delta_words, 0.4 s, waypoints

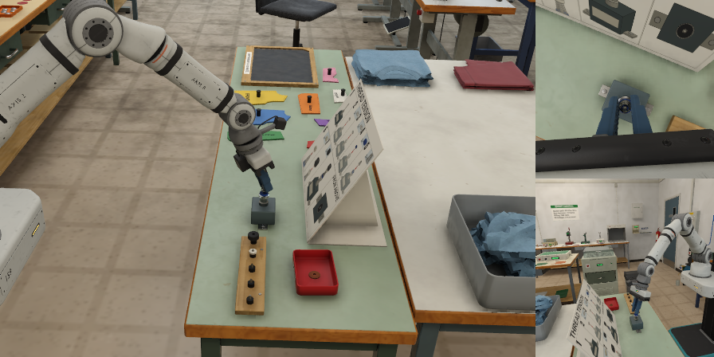R 18 780 1304, 32 94 15, 45 0 -89, 15. Base. Camera 877, 2 50 86, 100 -3 0

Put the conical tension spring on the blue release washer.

R down 5 tipaway 0 open 15
